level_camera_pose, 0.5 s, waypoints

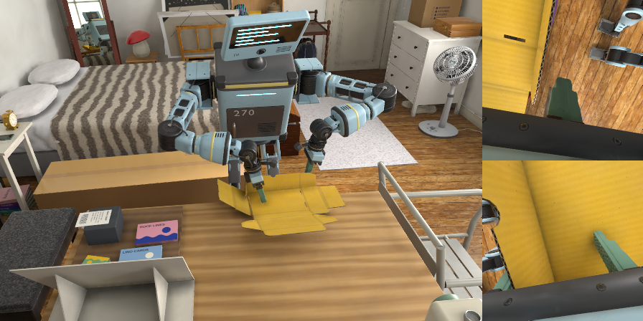R 57 952 1248, 25 97 0, 10 -3 -99, 84. L 258 919 1341, -19 98 -1, -11 -1 99, 0. Base. Camera 1767, -2 54 84, 100 3 0
R514738562525597500510497401084 L565730585481598499489499599000 B500500500

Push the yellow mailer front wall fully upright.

R514741562525597503510500401085 L564730584479598499489499599000
